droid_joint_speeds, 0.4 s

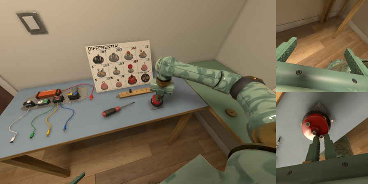R joints 61 60 -56 113 112 -118 -52, 450 -313 882, 1 0 -100, -68 -74 -1, 12. L joints -16 44 -31 113 81 -19 126, 290 134 698, 45 -73 -52, -82 -57 9, 110. Torso joints 285. Base. Camera 160 -36 1323, 63 -32 -71, -45 -89 0

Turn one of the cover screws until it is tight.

[-0.21, -0.03, 0.27, 0.00, 0.02, -0.14, -2.24, 0.89, 0.00, 0.00, 0.00, 0.00, 0.00, 0.00, 0.00, 0.00, 0.000, 0.000, 0.000, 0.000]
